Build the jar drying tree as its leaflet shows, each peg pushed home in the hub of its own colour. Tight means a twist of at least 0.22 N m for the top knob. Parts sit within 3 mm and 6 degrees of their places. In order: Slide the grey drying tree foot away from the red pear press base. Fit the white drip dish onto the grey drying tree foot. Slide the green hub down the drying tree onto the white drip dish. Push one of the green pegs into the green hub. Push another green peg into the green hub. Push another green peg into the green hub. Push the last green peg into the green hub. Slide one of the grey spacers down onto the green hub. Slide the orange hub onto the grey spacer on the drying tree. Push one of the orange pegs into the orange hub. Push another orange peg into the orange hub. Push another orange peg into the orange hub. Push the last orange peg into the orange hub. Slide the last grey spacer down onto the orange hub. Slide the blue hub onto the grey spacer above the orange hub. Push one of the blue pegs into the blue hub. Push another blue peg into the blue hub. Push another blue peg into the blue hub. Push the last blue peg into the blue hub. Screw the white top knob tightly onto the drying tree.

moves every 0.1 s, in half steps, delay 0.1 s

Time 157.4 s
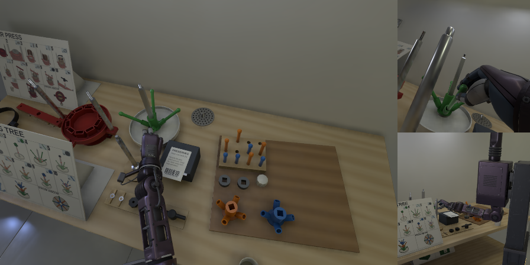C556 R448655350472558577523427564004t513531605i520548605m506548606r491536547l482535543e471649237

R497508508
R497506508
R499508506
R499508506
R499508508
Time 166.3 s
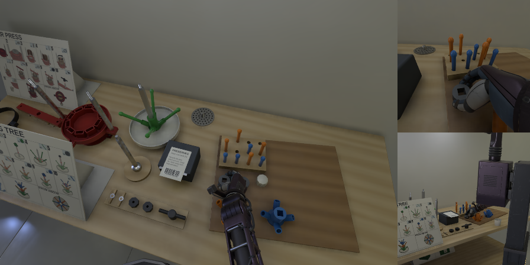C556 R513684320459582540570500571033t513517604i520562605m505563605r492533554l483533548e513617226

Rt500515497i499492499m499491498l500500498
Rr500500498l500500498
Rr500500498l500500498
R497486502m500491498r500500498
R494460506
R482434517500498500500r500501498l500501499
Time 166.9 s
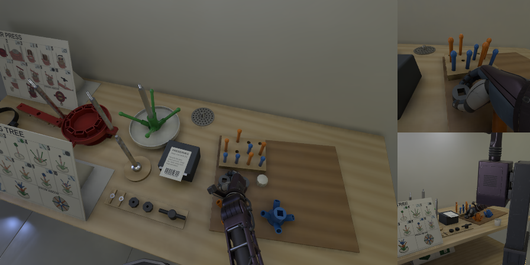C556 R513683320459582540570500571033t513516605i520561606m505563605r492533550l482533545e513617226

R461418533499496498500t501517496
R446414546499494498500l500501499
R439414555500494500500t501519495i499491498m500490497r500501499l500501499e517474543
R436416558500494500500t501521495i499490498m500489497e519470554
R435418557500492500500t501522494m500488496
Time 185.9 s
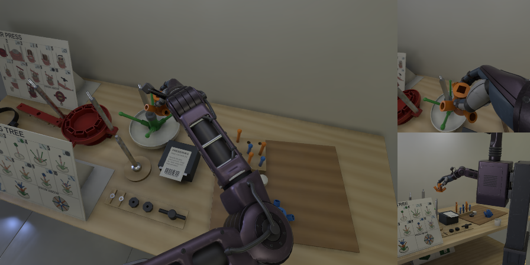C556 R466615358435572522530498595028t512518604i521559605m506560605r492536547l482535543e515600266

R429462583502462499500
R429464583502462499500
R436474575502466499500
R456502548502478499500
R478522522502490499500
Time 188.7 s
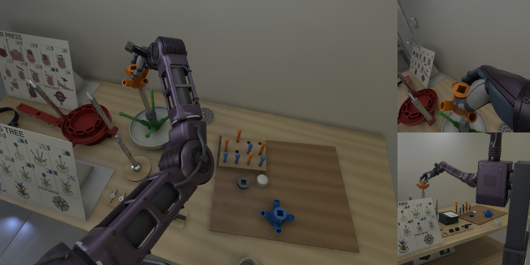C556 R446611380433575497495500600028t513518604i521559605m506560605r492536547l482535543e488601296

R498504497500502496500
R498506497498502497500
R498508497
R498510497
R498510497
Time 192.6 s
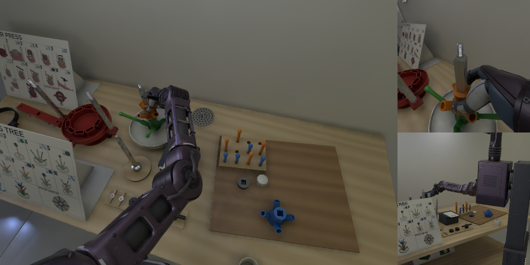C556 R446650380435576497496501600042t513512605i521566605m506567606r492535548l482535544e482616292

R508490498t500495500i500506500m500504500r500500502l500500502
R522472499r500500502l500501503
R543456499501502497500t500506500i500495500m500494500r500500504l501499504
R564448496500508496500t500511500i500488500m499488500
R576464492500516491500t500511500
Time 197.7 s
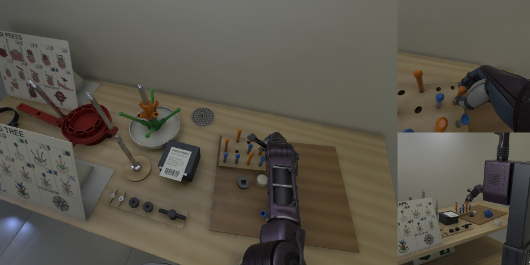C556 R548667344473593526570500571015t513525604i520553605m505552605r492534555l482533550e525615252

Rt500503500i500496500m500495500
Rt499503500i500496500m500495500
Rt499502500i500495500m500497500
Rt499499500i500495500m500500499
Rt500499500i500495500m500501499
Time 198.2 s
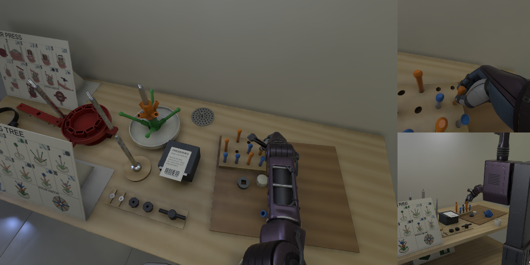C556 R548667344473593526570500571007t513527605i520547606m505547606r492534555l482533550e526615252

Rt500504499i500499499m500497499
Rt501510498i499498499m500495499r500500499l500500498
Ri499499499r500500497
Rt501510497i499498499l501500498
Ri499496498m499494497l501500498
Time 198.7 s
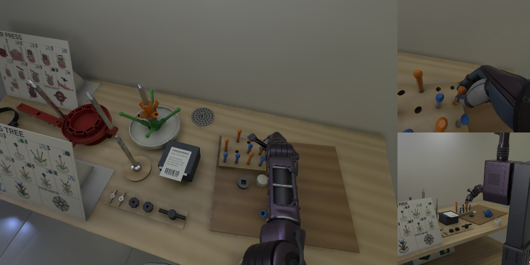C556 R548667344473593526570500571006t513528605i520546606m506546606r492534553l482533549e526615252

Rr500500498
Rr500500498l500500498
Rr500500498l500500498
Rr500500498
Rr500500498l500501498 E509500
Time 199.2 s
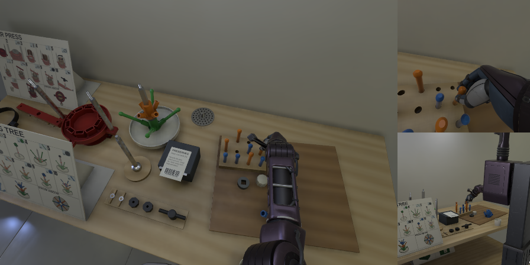C556 R548667344474593526570500571005t513528604i519546605m505546605r492534551l482533546e526615252

E532501
Rr499501498l500501498 E560502
E579502
E576502
E552501
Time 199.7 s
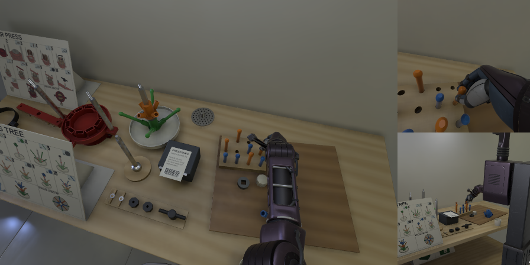C556 R548667344474593526570500571005t513528604i519546605m505546605r491535548l482534544e525615252

Rt500509497i500497499r500501499l500501499
hold
hold
hold
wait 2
R497474499
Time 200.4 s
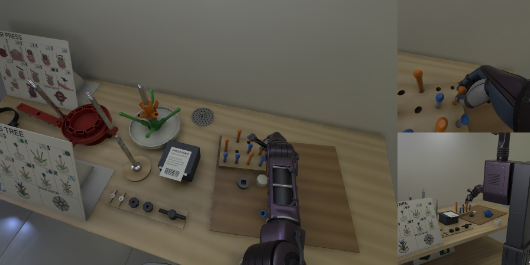C556 R548667344474593526570500571005t513528604i520546605m505546605r491536547l482535543e525615252

R497446499
R497416499
R497396499t500510498i499497499m500493497r500501500
R497386499t500510497
R495388498500498500500t500511497i499496499m500492496
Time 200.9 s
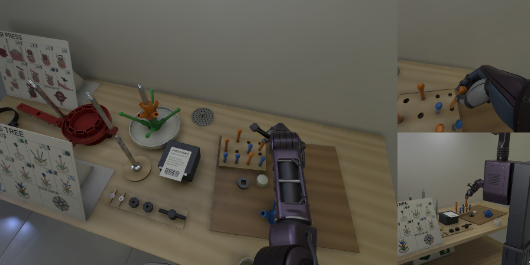C556 R548653344474593526570500571005t513528604i520546605m505546605r491536547l482535543e530610249

R477402501500492496500i499495498
R454418504501484491500
R431452507498474486500
R415482510498468481500
R409498510500466480500e495504509
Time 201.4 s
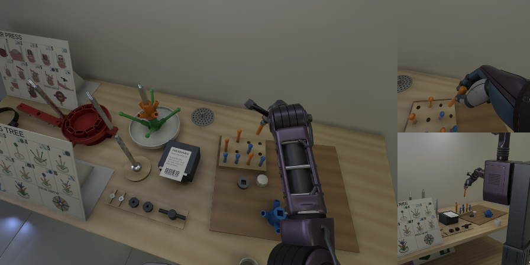C556 R540630345477594524562496578005t513528604i520545605m506546606r492536547l482535543e533603250

R408500509500466480500
R410500508500468480500
R408502509498466481500
R406502509498466481500
R408500509500466480500
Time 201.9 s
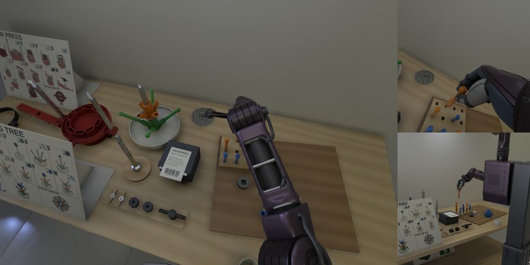C556 R518631348488598518536487593005t513528604i520545605m506546606r492536547l482535543e530605253

R408500509500466480500
R408500509500466480500
R405502508500466480500t501512496i499497499m498491495
R407500507500466480500
R410502508500468480500
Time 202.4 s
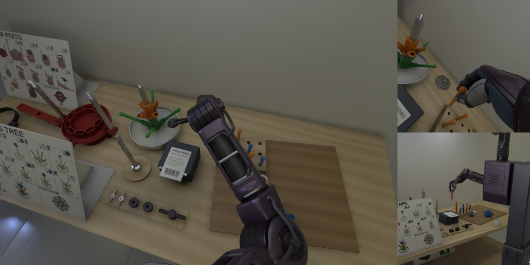C556 R495631350501599517504483599005t513528604i520545605m506546606r492536547l482535543e524608261

R410500508500466480500
R410502508500466478500
R407500507500466478500t499507498i499497499m500493496e461494542
R407500507498468481500
R407500507498468481500
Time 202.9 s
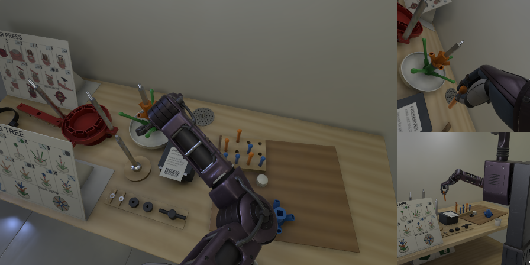C556 R473632352514597518472486595004t514529604i520546605m504545605r492536547l482535543e514609272

R409502506500466480500m501494497
R409502506500466480500
R409502506500466480500
R407502507500466480500
R409502506500468480500
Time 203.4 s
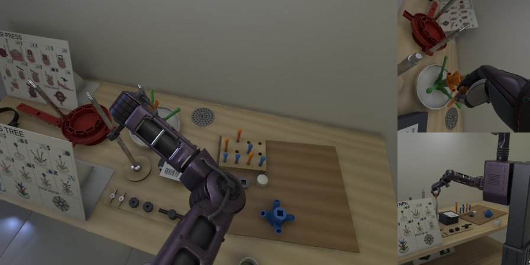C556 R450632355525594524443494582005t514528604i520546605m506546605r492536547l482535543e501607282

R411500505500468480500
R414504508500468480500
R425510512501470482500
R458520518502480488500
R491526519499490494500t498509497m499493496
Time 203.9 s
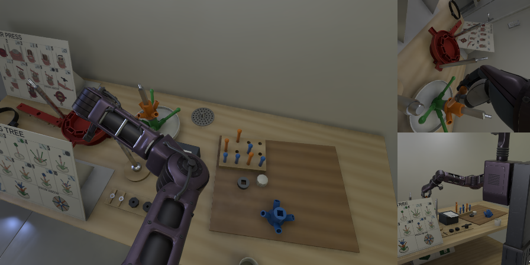C556 R428634358533589532423506563005t514528604i520546605m506546605r492536547l482535543e484604290

R505518513t498510497m499492496
R503506503
Rt499511497
hold
hold
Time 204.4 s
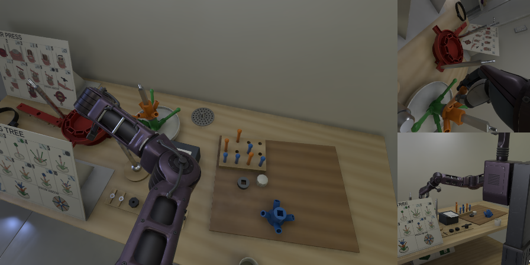C556 R428638361534588533420509560005t513528604i520546605m506546605r492536547l482535543e482604291

Rt499511496m498491495
R499500498502498499500
R500502500504498500500
R500502500504496500500i499496499
R499502498504496500500
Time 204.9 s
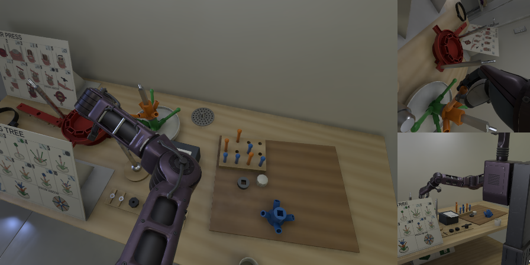C556 R428638361534587535420508559004t513529604i520546605m504545605r492536547l482535543e483605290

R499502498
R499502498504498498500
R500502500504496498500
R502504499504496500500
R503504501504498500500
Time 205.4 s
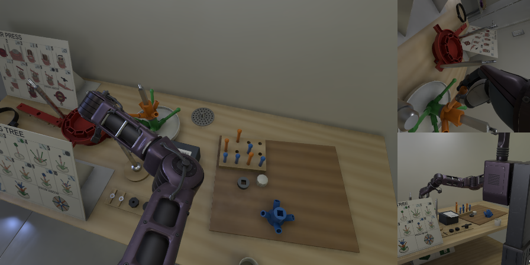C556 R428639361533586538418506557004t513529604i520546605m504545605r492536547l482535543e484606290

R503506503
R503506503
R504508505
R499498498
hold
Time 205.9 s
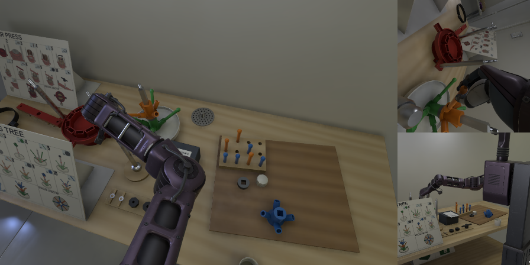C556 R429640362532586541417505556004t513529604i520546605m504545605r492536547l482535543e484606289

hold
hold
hold
hold
R492492492t498510497i499496498
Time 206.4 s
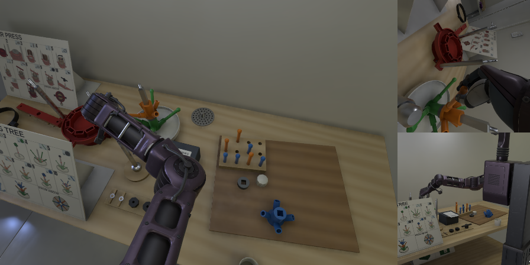C556 R429639362533586540417505556004t513529604i520546605m504545605r492536547l482535543e484606289

R487484486
R488486488
hold
hold
R499498498
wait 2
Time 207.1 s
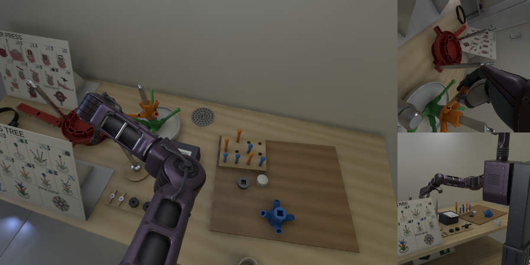C556 R428638360533586540417505556004t512528604i520545605m504545605r492536547l482535543e484606289

hold
R497500499
R501504502502498499500
R502506504502496499500
R504508505503496501500
R504508505503496501500
R504508505
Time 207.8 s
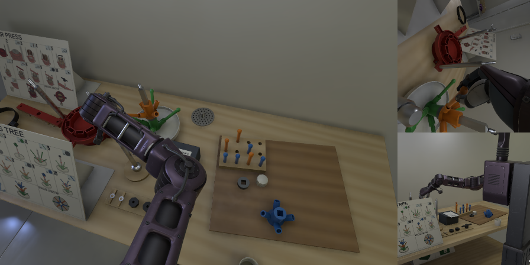C556 R428639361532585542416504555004t512528604i520545605m504545605r492536547l482535543e485606289

R503506503
R503506503
R503508503
R504508505
R502508506
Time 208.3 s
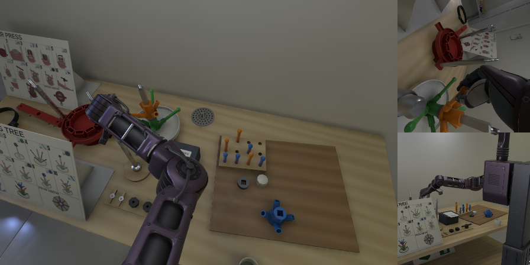C556 R430641363531585543416504554004t512528604i520545605m504545605r492536547l482535543e485607289

R502508506
R503508503
R503506503
R503506503
R504506505
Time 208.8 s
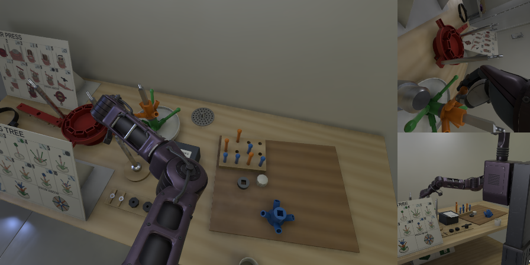C556 R431643365531585542416504554004t512528604i520545605m504545605r492536547l482535543e485608288

R504508505
R504508505
R498498496
hold
hold
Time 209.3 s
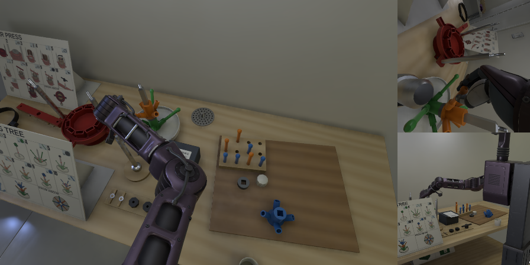C556 R432644365531585543416504554004t512528604i520545605m504545605r492536547l482535543e485608288

hold
hold
R497500499
hold
R500502500
R503504503
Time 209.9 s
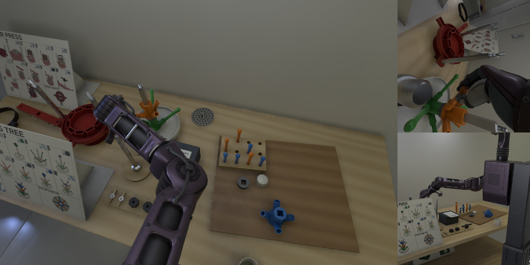C556 R432644365531585543416504554004t512528604i520545605m504545605r492536547l482535543e485608288

R504508505
R497500499
hold
hold
hold
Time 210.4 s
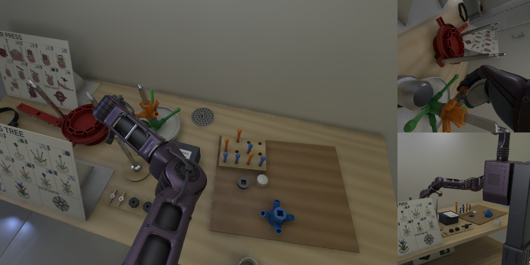C556 R432644365531585543416504554004t512528604i520545605m504545605r492536547l482535543e485608288

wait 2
Rt498508498i499498500m500494497
Rt499503499i500499500m500498499
Rt500499500i500501500m500501500
Rt500497500i500503499m500503500
Rt500495500i500505500m500505500
Rt500495500i500508500m500509500r500500502l500499501
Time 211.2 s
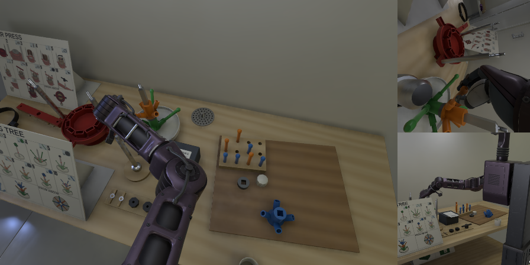C556 R432644366531585543416504554008t512526604i520547605m504547605r492536547l482535543e485608288

Rt500497500m501507500r500498505l500498505
Rt501500500r500499503l500499503
R496496495t501497500i500506500m501505500r500498505l500499502
R489480485t500496500i500506500m500506500r500499504l501499502
R481462471501502502500t500497500i500503500m500503500
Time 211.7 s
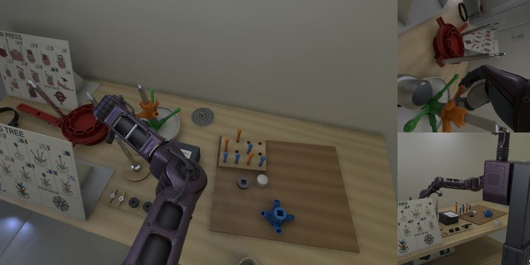C556 R432644365531585543416504554022t513522604i520556605m505556605r492534552l481533546e485608288

R496444460505508511500t500499500l501499502
R523434458509516520500r500500501
R549436462514520527500l500500501
R560444468514522529500
R566450472513522531500
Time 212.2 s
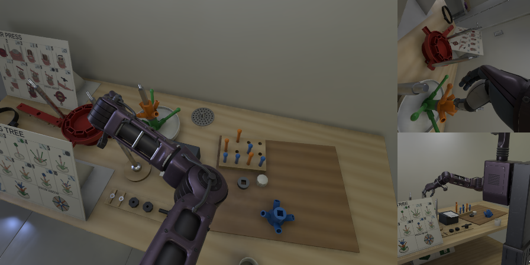C556 R436630356523586546423487562026t513520604i520558605m505558605r492534555l482532549e495609285

R566452472513522531500l500501501
R566450470513522531500
R566450470513522531500
R564450473514522529500
R564452473514522529500
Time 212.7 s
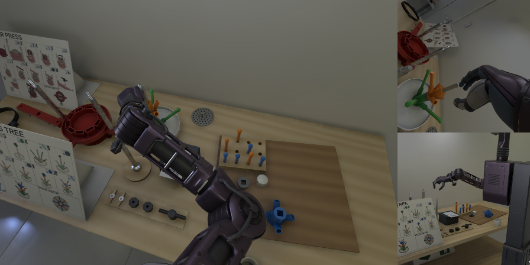C556 R453617350509584553444460572026t513520604i520558605m505558605r492534555l482533550e511612272

R566452472513522531500
R566452470513522531500
R564450471514522529500
R563450473514522529500e539494449
R563452473512522529500
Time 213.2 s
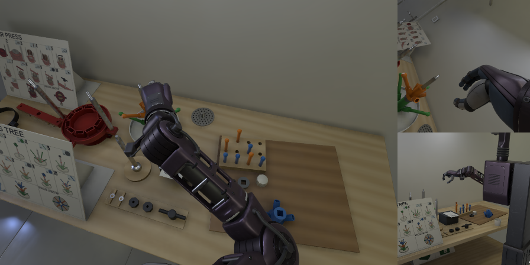C556 R470604343498578563472439574026t513520604i520558605m505558605r492534555l482533550e523613259

R561454474512522529500
R547464478512518523500
R532474484509512516500
R517486493504506509500
hold
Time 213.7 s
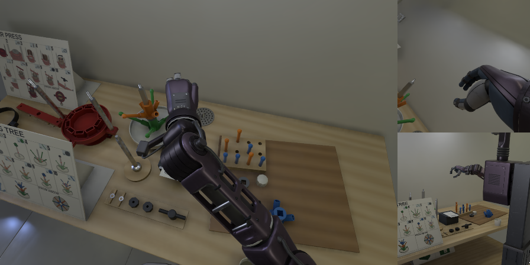C556 R483594338492571570496429571026t513520604i520558605m505558605r492534555l482533550e529612248

R498498501
hold
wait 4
R498500501
hold
hold
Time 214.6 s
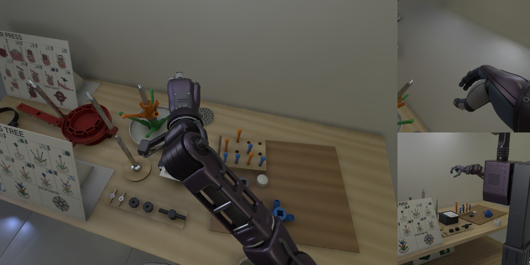C556 R484594338492570570497429571026t513520604i520558605m505558605r492534555l482533550e529612248

hold
B501503500
B503513500
R494500501 B507528500
B511542500
B514551500
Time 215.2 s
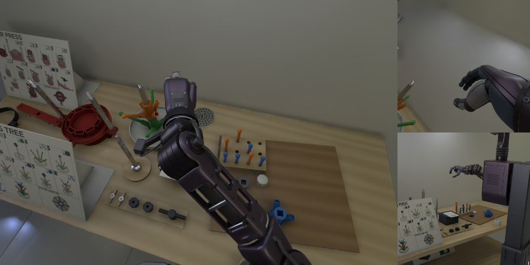C556 R480594339491570571498429570026t513520604i520558605m505558605r492534555l482533550e524612250

B515555500
B514554500
R506500498 B512547500
B510536500
B506522500
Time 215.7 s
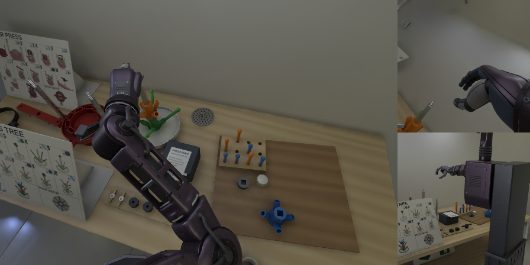C556 R450594348492571570497429571026t513520604i520558605m505558605r492534555l482533550e497612258

hold
hold
hold
hold
hold
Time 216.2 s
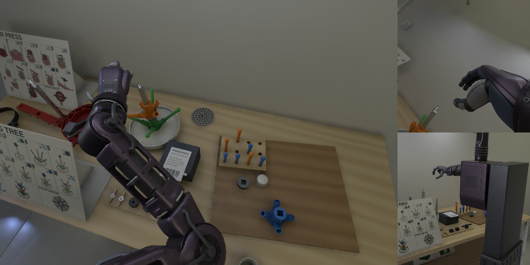C556 R446594350492570571498429570026t513520604i520558605m505558605r492534555l482533550e492612260

hold
hold
hold
hold
hold
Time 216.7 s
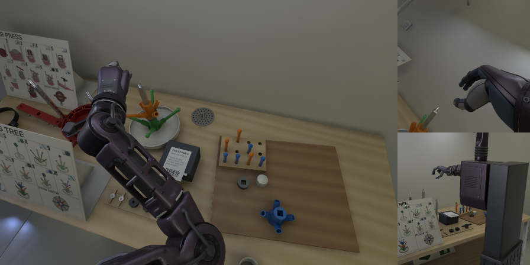C556 R446594350492570570497429571026t513520604i520558605m505558605r492534555l482533550e491612260

R512510497502504506500
R529522492505510513500
R547534489509516522500
R557542487514520527500
R562546487514520529500
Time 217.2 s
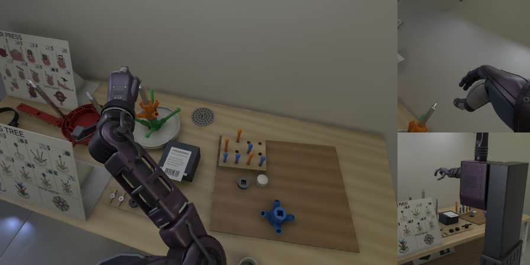C556 R451598349490567574508427568026t513520604i520558605m505558605r492534555l482533550e492616253

R566548487514522529500
R566548487512522529500
R566548487512522529500
R564548488514522529500
R564548488514524529500
